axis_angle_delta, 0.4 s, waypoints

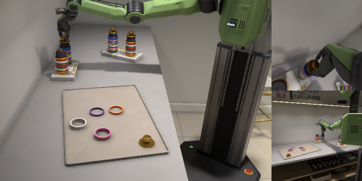R 403 -766 964, 0 0 -100, -32 -95 0, 20, tips 12 23 124, 19 69 125, 7 45 69, -10 41 62. Base. Camera 1401 348 1450, -74 -49 -47, -57 82 5

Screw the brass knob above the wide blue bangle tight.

position: 0.0 0.0 0.0; rotation: 0.10 0.71 -0.70 0.2; gripper: 0.0; thumb: -0.8 1.6 -0.1; index: 0.8 -1.5 -0.2; middle: 0.0 0.0 0.0; ring: 0.0 0.0 0.0
base: 0.0 0.0 0.0
